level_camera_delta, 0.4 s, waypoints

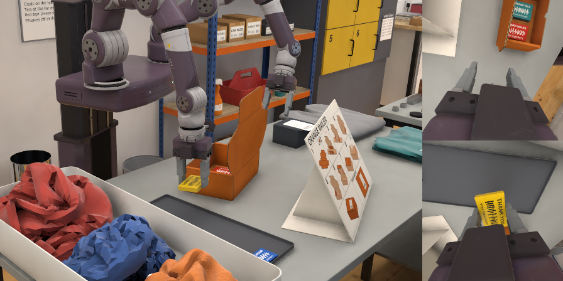R -30 611 1348, 5 100 -4, -93 6 35, 54. L 236 541 1794, -20 86 -46, -92 0 39, 66. Base. Camera 731, 1 34 94, 100 -3 0

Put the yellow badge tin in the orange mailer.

R533492605492417493490 L501500501 B500500500
